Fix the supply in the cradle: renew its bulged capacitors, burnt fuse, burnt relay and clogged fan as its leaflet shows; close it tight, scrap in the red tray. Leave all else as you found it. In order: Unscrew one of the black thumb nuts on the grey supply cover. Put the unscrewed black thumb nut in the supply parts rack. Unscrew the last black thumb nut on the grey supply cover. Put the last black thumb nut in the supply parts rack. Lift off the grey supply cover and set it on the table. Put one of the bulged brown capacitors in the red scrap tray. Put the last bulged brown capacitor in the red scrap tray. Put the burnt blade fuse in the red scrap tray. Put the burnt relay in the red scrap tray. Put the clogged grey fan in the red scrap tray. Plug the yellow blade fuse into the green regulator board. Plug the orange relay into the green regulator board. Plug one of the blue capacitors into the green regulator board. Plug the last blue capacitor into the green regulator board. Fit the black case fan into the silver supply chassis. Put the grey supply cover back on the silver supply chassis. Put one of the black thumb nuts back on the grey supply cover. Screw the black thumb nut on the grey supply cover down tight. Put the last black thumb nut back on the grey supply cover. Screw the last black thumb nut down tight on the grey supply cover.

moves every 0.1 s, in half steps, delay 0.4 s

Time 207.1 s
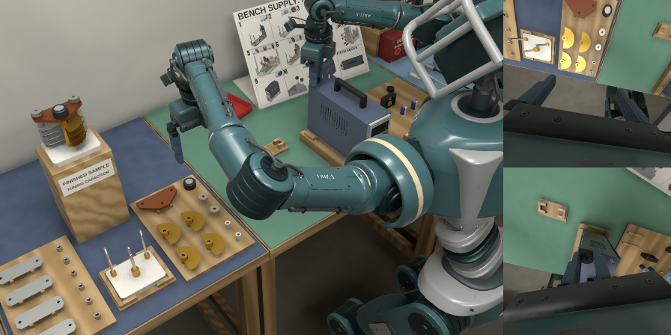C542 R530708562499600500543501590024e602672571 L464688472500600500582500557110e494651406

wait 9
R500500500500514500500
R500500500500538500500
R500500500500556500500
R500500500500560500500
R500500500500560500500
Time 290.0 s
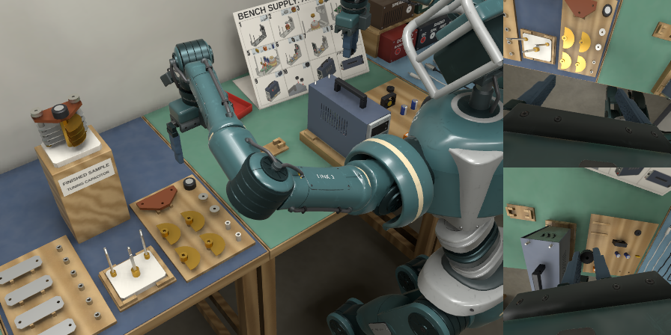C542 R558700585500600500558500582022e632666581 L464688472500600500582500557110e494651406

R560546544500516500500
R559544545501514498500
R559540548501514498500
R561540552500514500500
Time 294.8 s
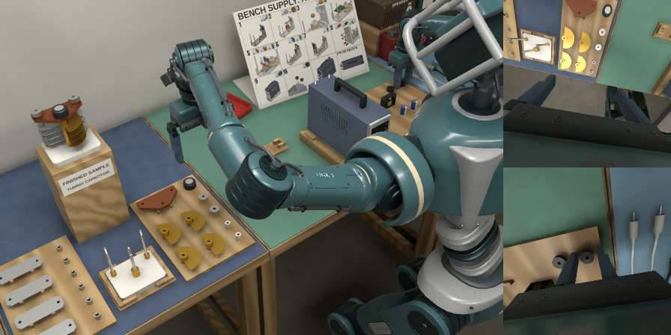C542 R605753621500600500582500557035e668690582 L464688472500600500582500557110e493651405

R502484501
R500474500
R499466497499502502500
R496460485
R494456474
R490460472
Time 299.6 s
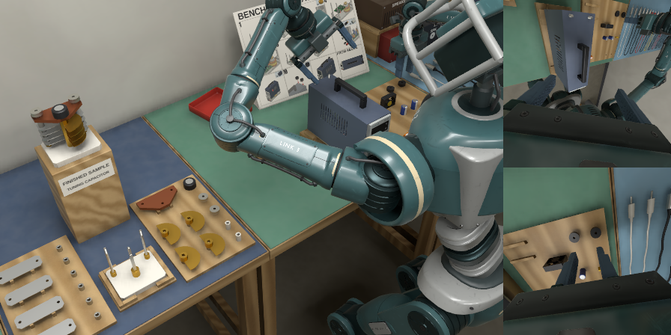C542 R603737614500600500583500556035e671685581 L542681540550586512577449538110e482669475

L512520508492488533500
L505514506494488530500e539458517
L501512506496490524500
L502508504497492518500e529472508
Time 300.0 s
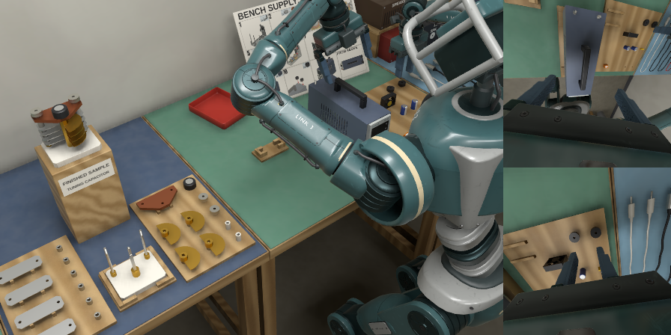C542 R603737614500600500583501557035e671685581 L549687543523597503585478549110e493655484

L501504503498494513500
L499502502499496509500
hold
hold
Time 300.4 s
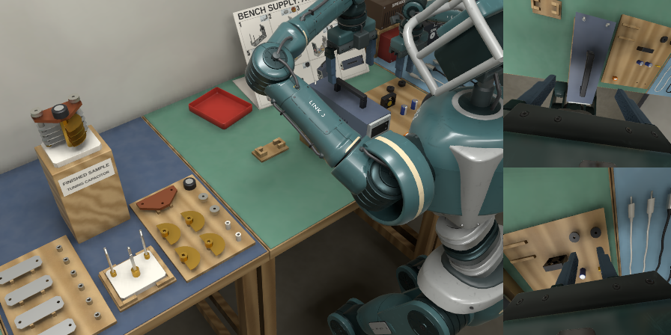C542 R603737614500600500583500557035e671685581 L550690544504600500583496556110e500648487

hold
L501506498500502500493
L501512498500502500479
L500520500
L502524501500500500473
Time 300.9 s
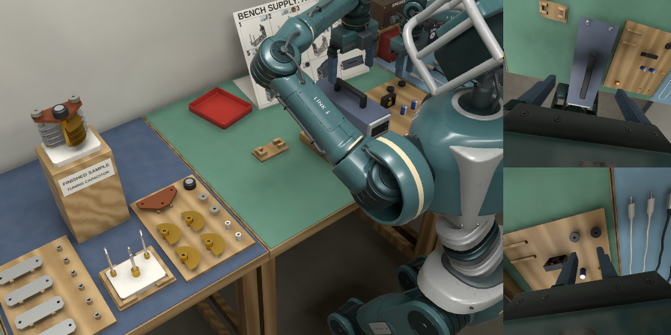C542 R603737614500600500582501557035e671685581 L550690544500600500582500557110e502646487

L502530501
L500534500500500500471
L497536501e493508500
L496534502502500501475
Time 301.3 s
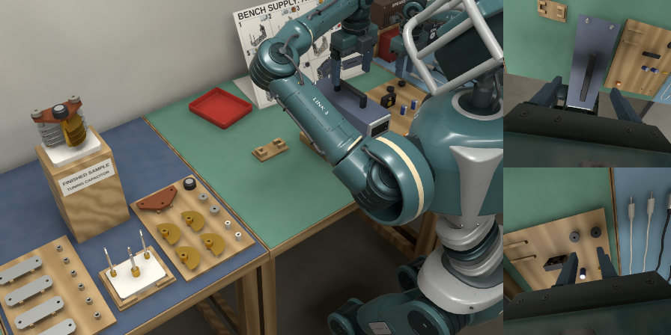C542 R603737614500600500583501557035e671685581 L550694544500600500582500557080e501648488

L498530503
L500528500501500498486
L502520501
L500514500500500500500
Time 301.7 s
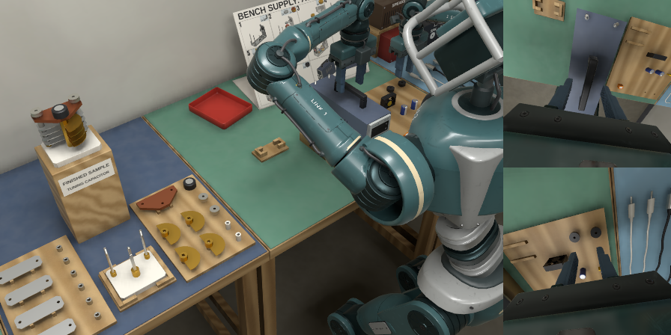C542 R603737614500600500582501557035e671685581 L550702544500600500582500557044e500650488

hold
hold
L500500500
hold
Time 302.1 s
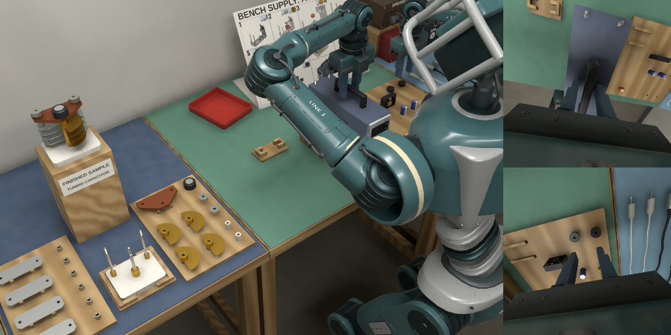C542 R603737614500600500582501557035e671685581 L550706545500600501582500557030e499652489

L500500500500500500470
hold
hold
hold
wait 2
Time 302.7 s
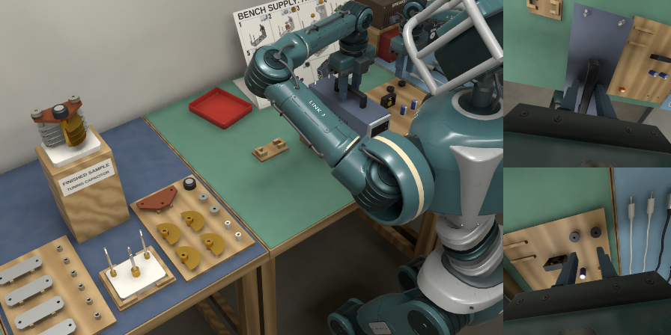C542 R603737614500600500583501557035e671685581 L550707545500600501582500557023e499652489

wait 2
L500498500
L500494500
L500490500
L498486499
L499486497
L499488497
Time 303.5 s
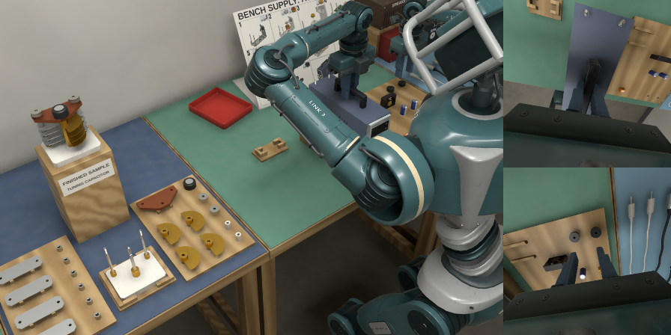C542 R603737614500600500583501557035e671685581 L550707545500600501582500557014e499652489

L500488500
L500486500
L500486500
L500488500
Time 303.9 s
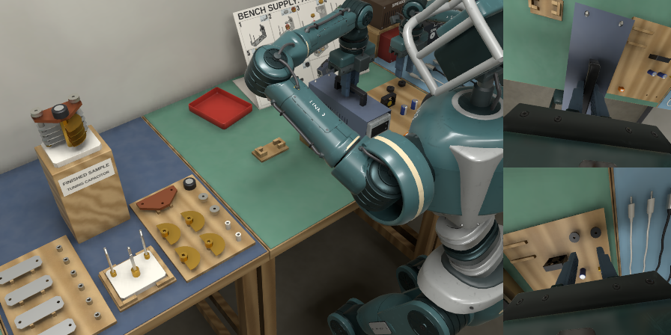C542 R603737614500600500583501557035e671685581 L550704544500600501582500557014e499652489

L500488500
L499488497
L499490497
hold
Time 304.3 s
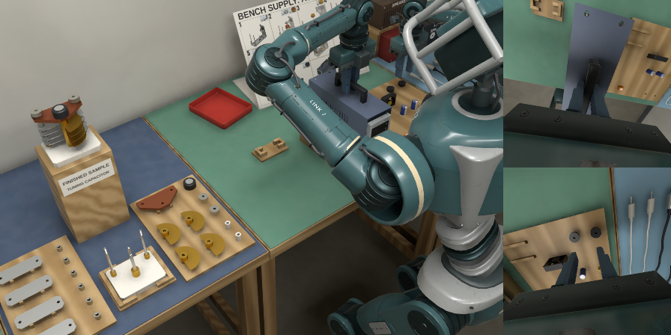C542 R603737614500600500583501557035e671685581 L550702544500600501582500557014e499651489

hold
hold
hold
hold
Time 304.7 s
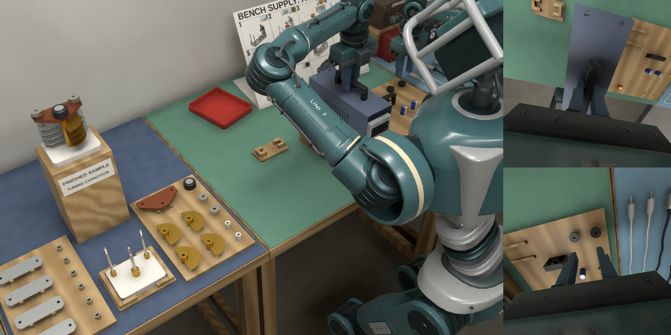C542 R603737614500600500583501557035e671685581 L550701544500600501582499557014e499650488

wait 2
L500494500
L500490500
L501486498
L503486499
L502486501
L502486501
L500486500
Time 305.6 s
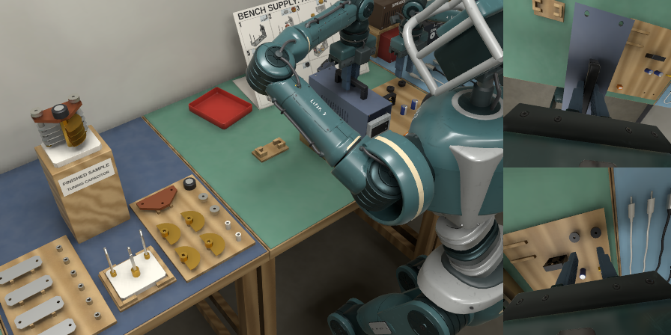C542 R603737614500600500583501557035e671685581 L550699544500600501582500557014e500650488

L500486500
L502486501
L502486501
L503486499
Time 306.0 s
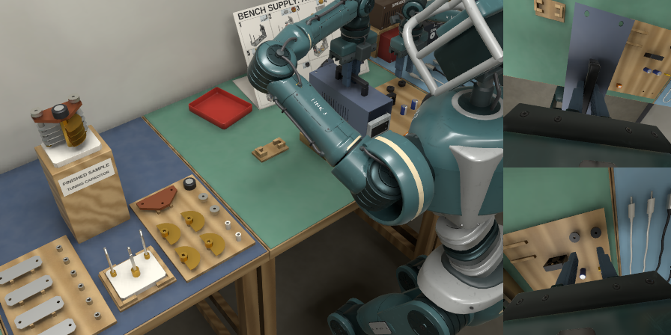C542 R603737614500600500582501557035e671685581 L550697544500600500582500557014e500649488

L501486498
L500486500
L500486500
L501486498
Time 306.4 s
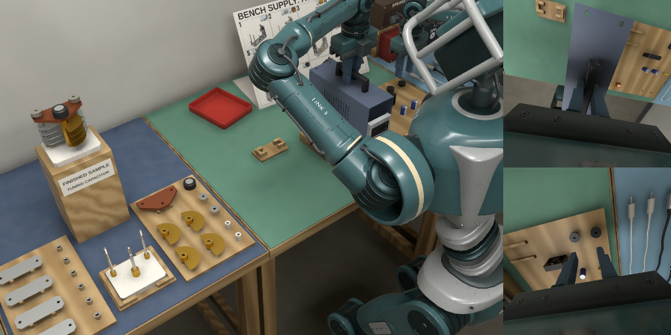C542 R603737614500600500582501557035e671685581 L550694544500600500582500557014e501648488

L503486499e506490495
L502486501
L500486500
L500484500
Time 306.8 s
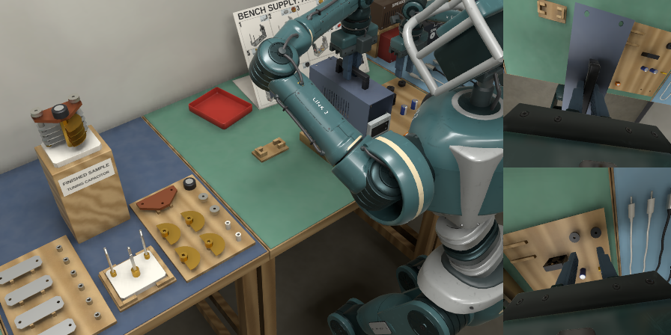C542 R603737614500600500583501557035e671685581 L550692544500600500582500557014e501647488

L501484498
L501486498
L500488500
L499486502
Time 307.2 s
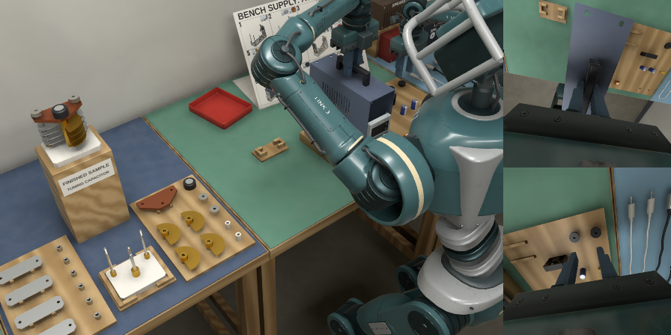C542 R603737614500600500583501556035e671685581 L550689544500600500582500557014e503646487

L500486500
L501486498
L498486499
L498486499
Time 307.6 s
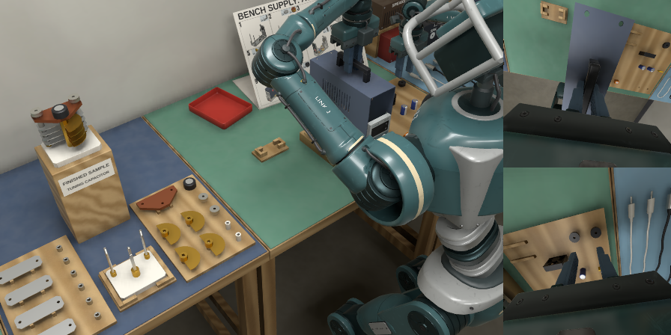C542 R603737614500600500583501557035e671685581 L550687544500600500582500557014e503645487

L500488500
L500486500
L500486500
L501486498
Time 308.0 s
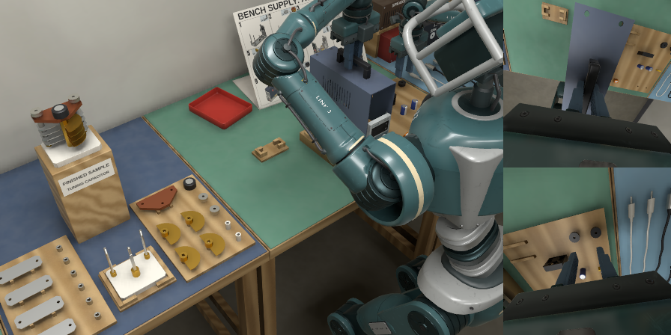C542 R603737614500600500583501557035e671685581 L550684544500600501582500557014e503644487

L499486497
L499488497
hold
L500496500
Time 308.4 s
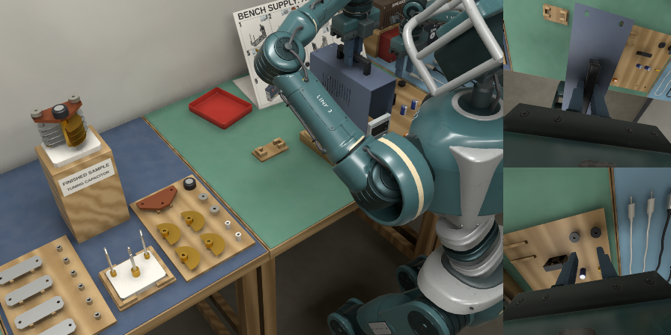C542 R603737614500600500582501557035e671685581 L550682544500600501582500557014e504643487

hold
hold
R500496500e499490502 L500494500
R500484500 L500482500
R500468500e500466500 L498466499e504468498
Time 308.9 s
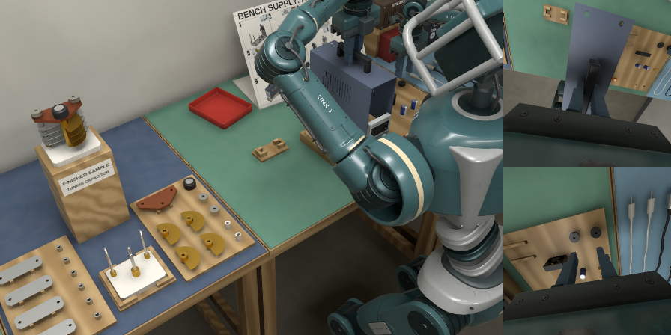C542 R603737614500600500583501557035e671685581 L550680544500600501582500557014e504643486

R500456500e498454499 L501452498e505458496
R498444499e497450501 L501442498e506450499
R501450498e500456500 L501448498e504454501
R500458500e500458500 L500456500e502458501
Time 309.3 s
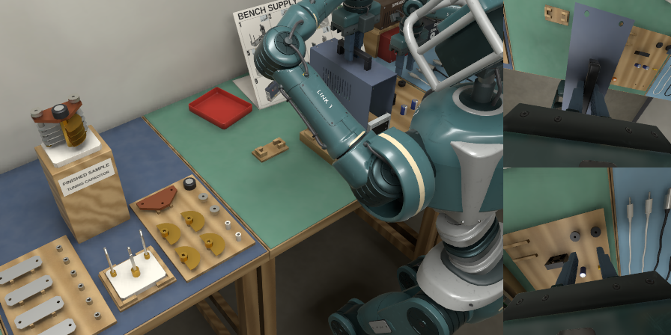C542 R603733614500600499583500557035e671682581 L550677544500600500582500557014e504639486

R500462500e500460500 L500458500e500460500
R500464500e500462500 L500462500e500460500
R500474500e500466500 L500474500e497466501
hold
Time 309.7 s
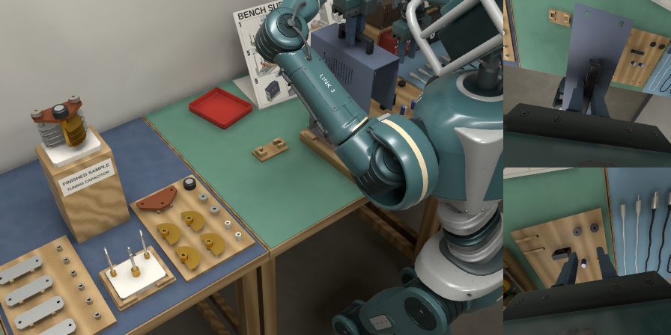C542 R603722614500600500582501557035e670671581 L550666544500600500582500557014e505629486

hold
hold
hold
hold
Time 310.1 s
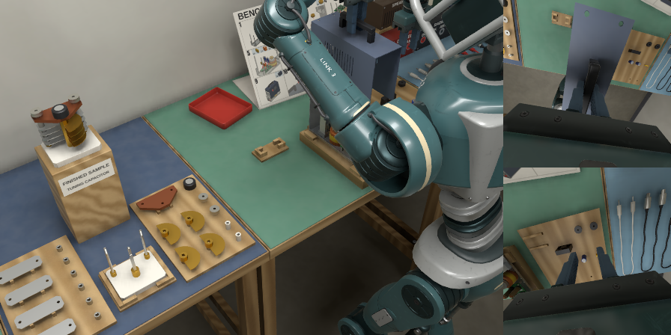C542 R603717614500600500583501556035e670664581 L550661544500600501582500557014e505622486

L493494495
L484496491
L475496487
L469496486
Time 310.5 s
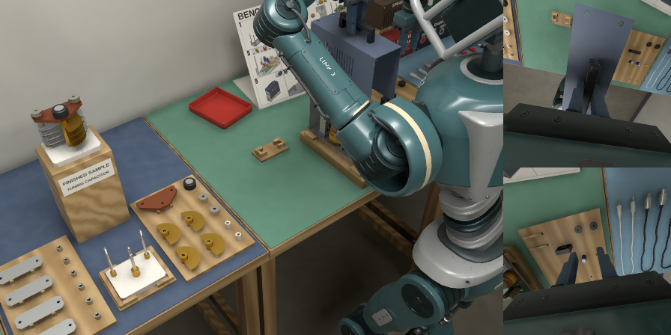C542 R603717614500600500582501557035e670665581 L550661544500600500582500557014e505622486

L460496480
L453496477
L446496470
L441494466e466506454
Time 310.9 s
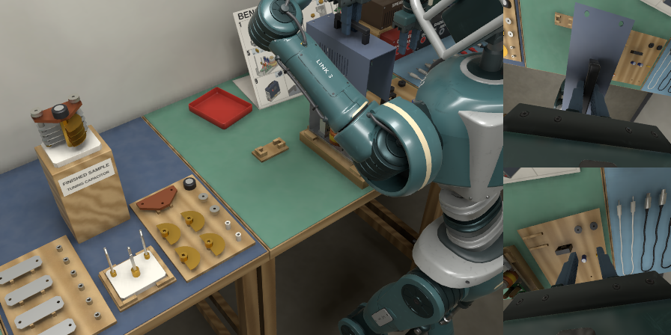C542 R603717614500600500582501557035e670665581 L545660542500600501582500557014e501623483

L437494464
L433496466
L430504471497498501500
L428512477
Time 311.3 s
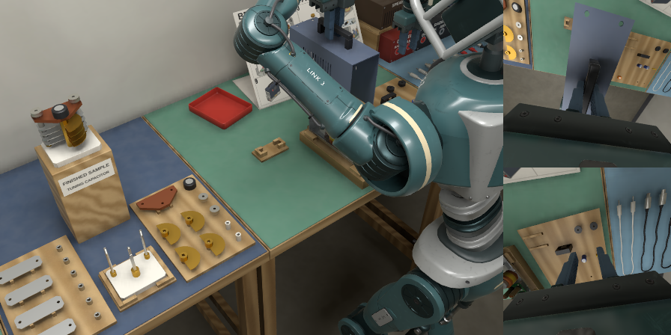C542 R603717614500600500583501557035e670665581 L533660536500600501582500557014e493625475

L429520483
L431524487e476522464
L429528490
L428532492
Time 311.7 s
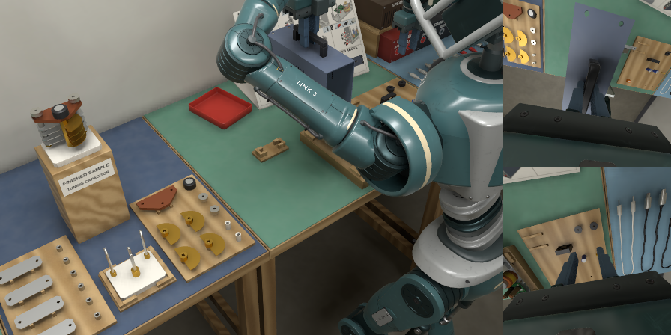C542 R603717614500600500583501557035e670665581 L518661529500600500582500557014e486630465

L428534492
L429532490
L430530488
L433530488
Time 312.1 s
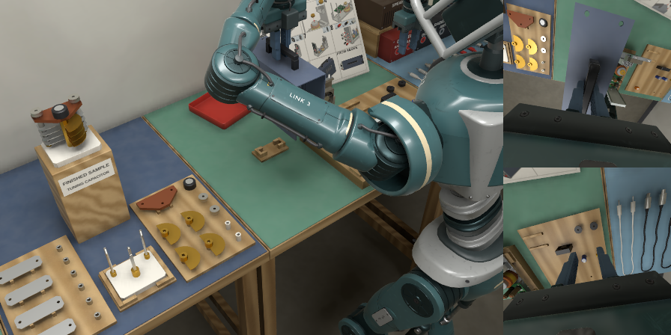C542 R603717614500600500583501557035e670664581 L502668527500600500582500557014e481636458

L433532488e490518476
L434536491
L438540491
L445548491
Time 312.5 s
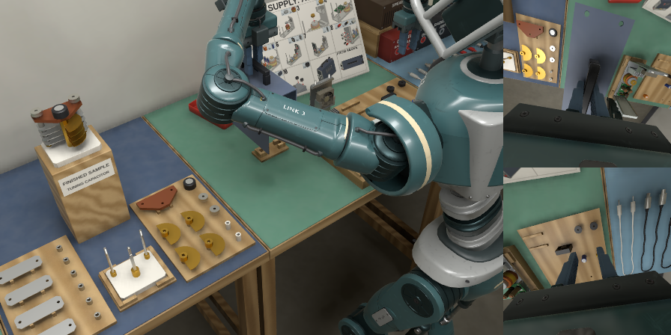C542 R603717614500600500583501557035e670664581 L486676524500600500582500557014e478642453

L456558494
L466566496
L475566497
L479564495e495520489
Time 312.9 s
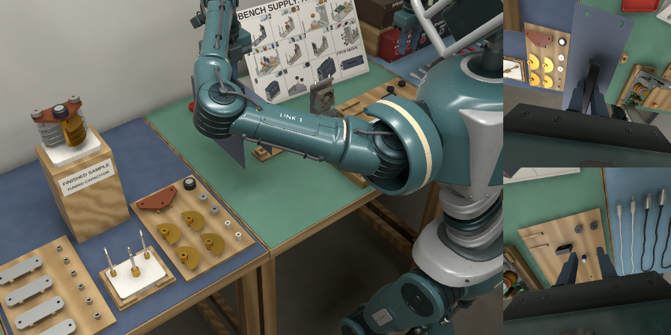C542 R603717614500600500582501557035e670664581 L472686522500600500582500557014e476647449

L487556494
L496546495
L499540497
L500534500
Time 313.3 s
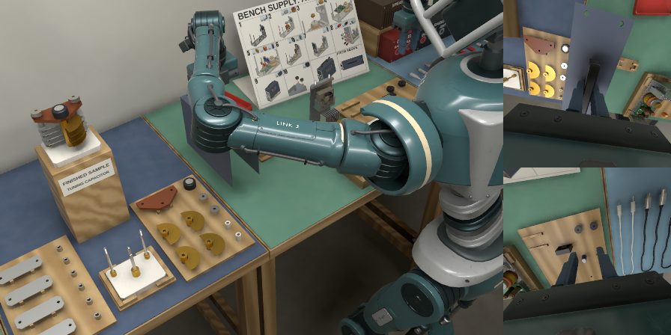C542 R603717614500600500583501557035e670664581 L466701521500600500582500557014e474653447

L502524501
L502514501
L500504500
hold
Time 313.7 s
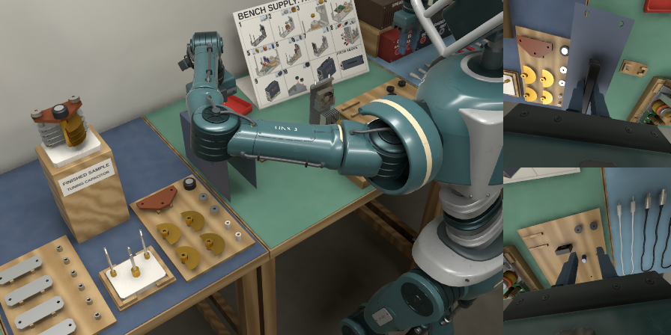C542 R603717614500600500583501557035e670664581 L465711521500600500582500557014e473657446

hold
L501498498
L501502498
L500506500
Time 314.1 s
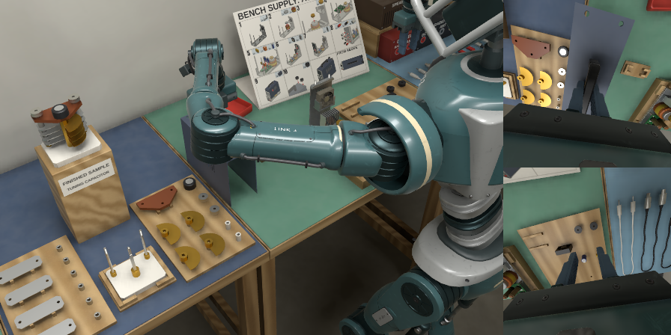C542 R603717614500600500583501557035e670664581 L465713521500600500582500557014e473658446

L500506500
L500504500
hold
L499500502
hold
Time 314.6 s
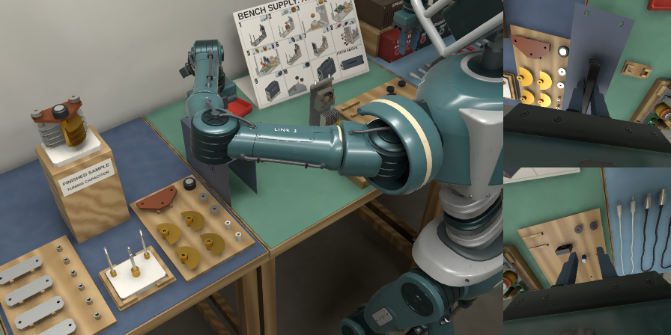C542 R603717614500600500583501557035e670664581 L465714521500600500582500557014e473658446

L502500501
hold
L502500501
L500502500
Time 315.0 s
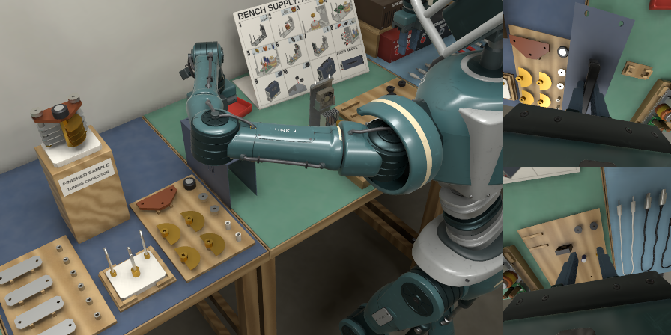C542 R603717614500600500583501557035e670664581 L465715521500600500582500557014e473659446

L500502500
L501502498
hold
L500500500
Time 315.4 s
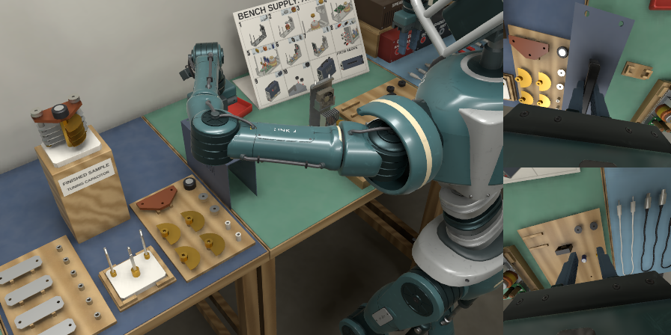C542 R603717614500600500583501557035e670664581 L465716521500600500582500557014e473659447

L500502500
L502502501
L500498500
hold
